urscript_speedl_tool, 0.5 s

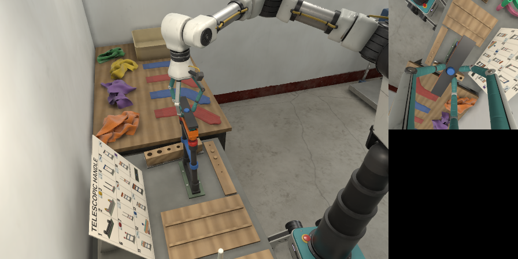R -43 574 772, 3 100 1, -97 3 -26, 36, tips 0 -29 199, 17 13 198, -17 13 198. Base. Camera 951, -1 65 76, 100 2 0

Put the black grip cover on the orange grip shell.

speedl(in_tool([0.001, 0.000, 0.013, 0.00, 0.00, 0.00]), a=5)
rq_move(225)
set_thumb([0.000, 0.000, 0.000])
set_index([0.000, 0.000, 0.000])
set_middle([0.000, 0.000, 0.000])
set_base([0.000, 0.000, 0.000])
